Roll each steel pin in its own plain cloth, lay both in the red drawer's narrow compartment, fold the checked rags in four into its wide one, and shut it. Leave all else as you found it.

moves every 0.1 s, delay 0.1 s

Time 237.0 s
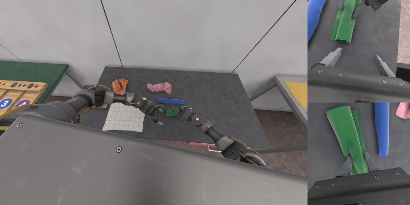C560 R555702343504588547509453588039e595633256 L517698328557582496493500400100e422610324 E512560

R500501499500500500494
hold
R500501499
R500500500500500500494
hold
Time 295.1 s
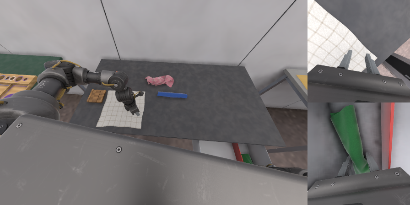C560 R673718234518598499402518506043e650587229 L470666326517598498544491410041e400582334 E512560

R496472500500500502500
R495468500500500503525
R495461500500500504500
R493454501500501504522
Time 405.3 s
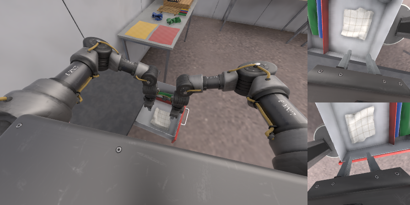C560 R533664320500600500537500593045e587568315 L494664336501600500463500407044e441566346 E512560

hold
hold
hold
hold
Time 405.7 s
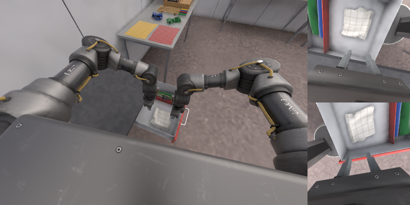C560 R533664320500600500537500593045e587567315 L494664336500600500463500407044e441566345 E512560

R499500500
hold
hold
hold
R512495498500499500500 L503500499499506500505
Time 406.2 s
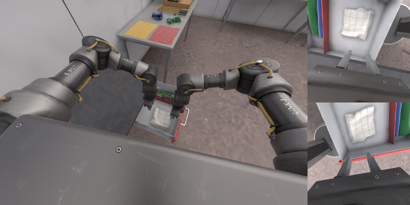C560 R533664320499600500537500593045e587568315 L494664336500600500463500407044e441566345 E512560

R524489497500497500500 L506500499499512500509
R532486496500496500500 L509501498498516500500
R532487496500496500503 L509502498498517500504
R530488496500496500500 L508504498498517500500
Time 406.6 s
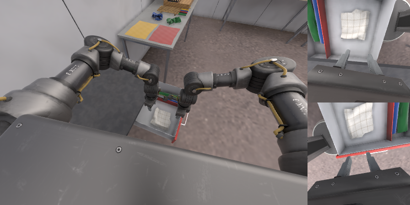C560 R543659319499600500533500594045e597564312 L497664335500600497446498416056e444566345 E512560

R527488497500496500500 L507504498499517500503
R525488496500496499500 L507505498498517500500
R525489497500497499500 L508505498498516500504
R523491497499497500500 L508506498498516500500
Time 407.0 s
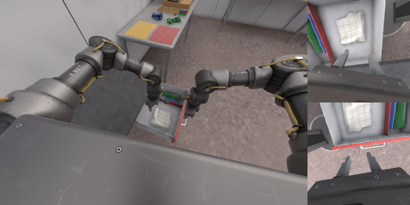C560 R553655318500600500528500596048e607559309 L500666335499600495429496430063e449566345 E512560

R521492498499497500500 L508507497499516500504
R517493498500496500500 L507508498498517500500
R513494498500496500503 L507508498498517499503
R509496498500496500500 L507507498498516499500e512498498
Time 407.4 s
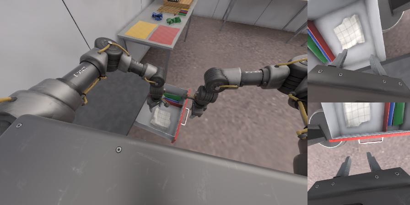C560 R560652317500600500524500597049e614557305 L503669334498600493415495448070e453567344 E512560

R506497499500497500500 L507508497498516500503e514499497
L508508497499516500500
R501500500500499500500 L508510497498516499503
L509511497498516498500
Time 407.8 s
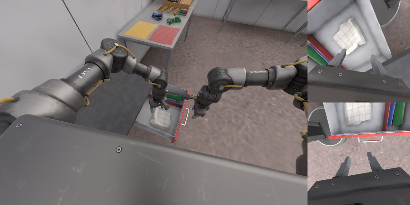C560 R562651317499600500521500598051e615556304 L506673333497600491406494468076e458568343 E512560

L509513497498517498503
L509514496498517498500
L509515496498517499500
L510517496498516499500
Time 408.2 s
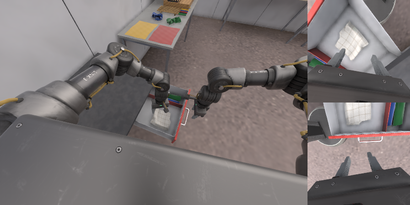C560 R562651317500600500521500598051e615556304 L509678331497599488401496490079e464571340 E512560

L510518497498516498505
L508519497498516498500
L507520497498516498503
L506522497498516499500e513520488
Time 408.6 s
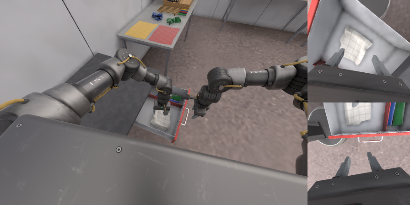C560 R562651317500600500521500598051e615556304 L513686330496599486401498512087e470576337 E512560

L506523497498516499503e510524487
L504524497498517499500e509525486
L502525498498516498500
L501528499498510499500
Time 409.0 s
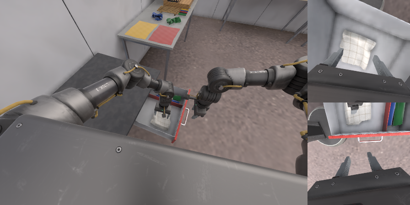C560 R562652317500600500521500598051e615556304 L515695329494599484406500534090e474585332 E512560

L500533499
L500537498
L499540497501500500500
L498538497
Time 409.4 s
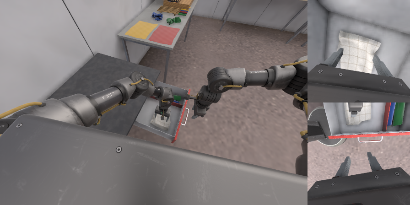C560 R562652317500600500521500598051e615556304 L514709329494598483407500537090e479596323 E512560

L499533496
L499526496
L499521495
L498515496
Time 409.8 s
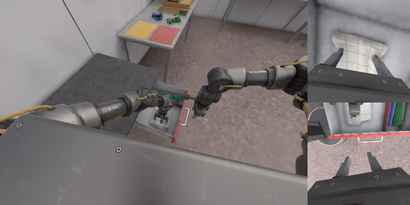C560 R562652317500600500521500598051e615556304 L514720327494598483407500537090e484606311 E512560

L498510495
L497505494
L497502492
L496501492
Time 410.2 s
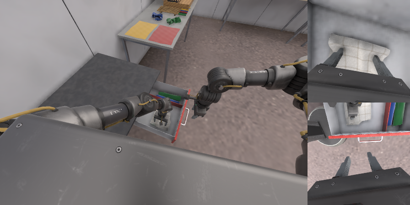C560 R562652317500600500521500598051e615556304 L513723324494599484407500537090e483608310 E512560

L496500490
L495500488
L495499487e485501510
L494499486e484503508
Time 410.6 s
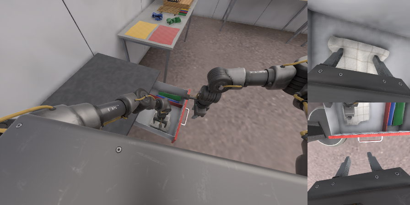C560 R562652317500600500521500598051e615556304 L511723320494599484407500537090e479607314 E512560

L494500485e483505506
L493500483e483505505
L494500483e483507504
L495500488
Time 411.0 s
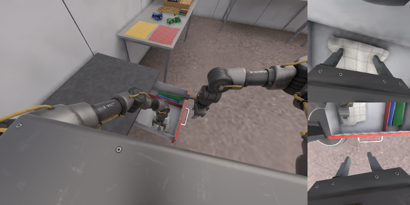C560 R562652317500600500521500598051e615556304 L509723314494599484407500537090e472609317 E512560

hold
R500499500
hold
hold
L500493502
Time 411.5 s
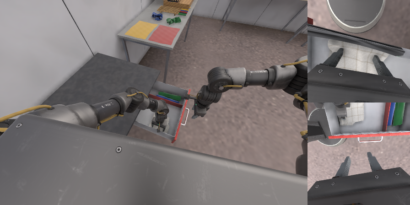C560 R562651317500600500521500598051e615556304 L508723313494599484407500537090e471609317 E512560

L501485503
L502478505
L502475505
L502467506
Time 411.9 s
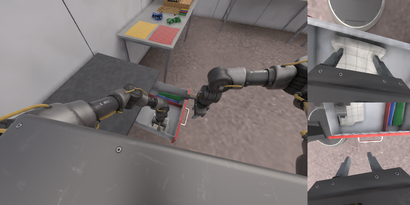C560 R562651317500600500521500598051e615556304 L509715314494599484407500537090e468605322 E512560

L501460507501500499500
L501452508
L499449508501500500500
L499450508501500500500
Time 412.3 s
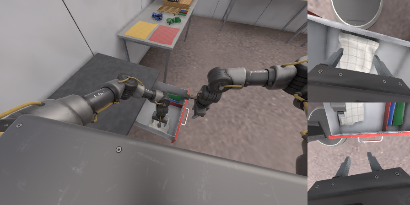C560 R562651317500600500521500598051e615556304 L509698317495599486407501537090e463595331 E512560

L498455507501499500496
L497463507501494500500
L496470507502488501492
L494475507502484501500
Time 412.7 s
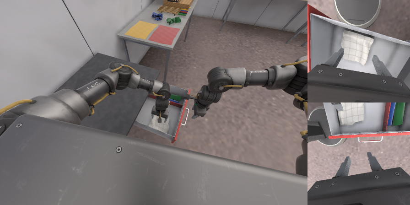C560 R562651317499600500521500598051e615556304 L508683320496599488405500530082e458586337 E512560

L494477507501484501495
L492478508501483501500e490482509
L491479508501484502496e493477510
L490481508502483502500e491479509
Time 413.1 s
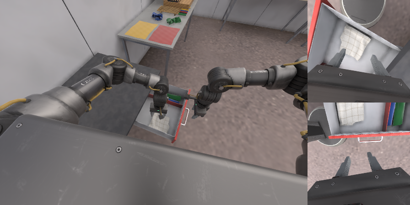C560 R562651317500600500521500598051e615556304 L506674323497599489400498508073e454580340 E512560

L489483508502484501496e488486507
L488483508502484501500e487484507
L487484508501484501495e488481507
L488485508501483501500e489483506
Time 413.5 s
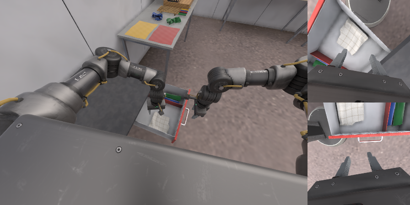C560 R562651317500600500521500598051e615556304 L501667326498600491401497486064e449573343 E512560

L488486508501483501496e486486505
L488487507502484501500e489487504
L487487508502484502500e491483504
L488488507502483501500e490483504
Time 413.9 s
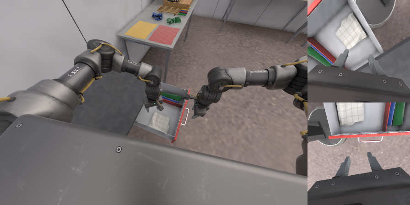C560 R562651317500600500521500598051e615556304 L496662330498600493407496464060e444567345 E512560

L488488507501483500497e486488503
L488488507501484500500
L488488507501484500500
L488489507501483500500
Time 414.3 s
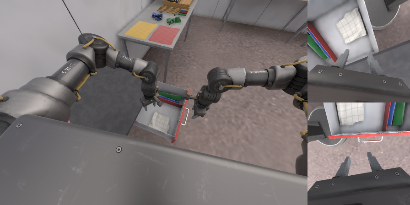C560 R562652317500600500521500598051e615556304 L492658332499600495417497444057e438563346 E512560

L487489507501483500500
L487490507501484501500e486487502
L487490508502484501496e489482502
L487491507502484500500e489484501
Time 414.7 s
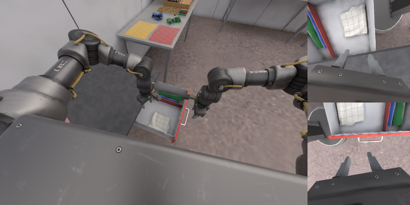C560 R562651317500600500521500598051e615556304 L487653335500600497432497427054e433558347 E512560

L487491507501483500497
L486493506501483500500
L486493507501483500500
L485494507501484500500
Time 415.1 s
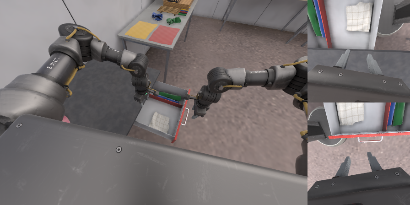C560 R562652317500600500521500598051e615556304 L481651338501600499450499413051e427556347 E512560

L487494506501485500500
L491496504501490500500
hold
hold
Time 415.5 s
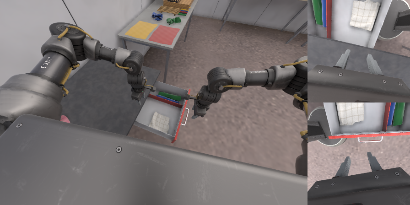C560 R562652317500600500521500598051e615556304 L478649340501600500463500407051e423555346 E512560

hold
R500501500 L500501500
R500504500e498502501 L500504500e501504500
R500511500e498509501 L500511500e501510500
R500519500e499517501 L500520500e502518500
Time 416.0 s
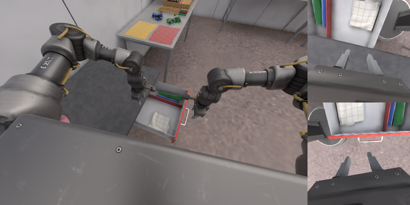C560 R562652317500600500521500598051e615556305 L478650340501600500463500407051e423556346 E512560

R500527500e499526500 L500528500e501525500
R500526500e499525500 L500526500e501525500
R500523500e499523500 L500523500e500523500
R500521500e499521500 L500520500e500521500
